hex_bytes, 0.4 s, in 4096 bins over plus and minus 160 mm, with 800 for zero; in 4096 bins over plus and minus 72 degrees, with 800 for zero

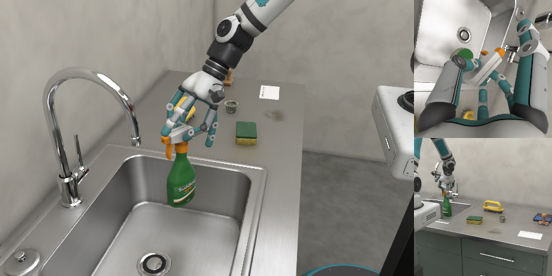R -56 433 718, -48 81 -33, -71 -14 70, 21, tips 0 -20 146, 89 -29 145, 10 15 146, -10 14 146, -89 -29 145. Camera 607, 1 53 85, 100 -1 0

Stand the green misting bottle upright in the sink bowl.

670798B27800800800F6180080080080080080080F7FD8087F280980C800800800
